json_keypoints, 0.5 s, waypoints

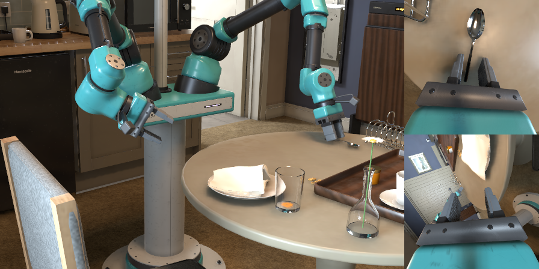R 682 -477 161, 42 76 -50, -23 -44 -87, 50. L 677 224 24, 42 3 -91, 8 -100 0, 32. Camera 1824 -1256 554, -75 60 -28, 62 79 2
{"right": {"points": [631.4, -567.9, 220.5, 690.3, -461.5, 191.2, 673.9, -492.4, 130.4]}, "left": {"points": [626.6, 220.4, 133.1, 678.8, 198.2, 24.2, 674.5, 250.4, 24.1]}}

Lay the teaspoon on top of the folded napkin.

{"left": {"points": [628.1, 220.7, 126.9, 679.9, 203.5, 18.0, 676.5, 245.8, 17.9]}}
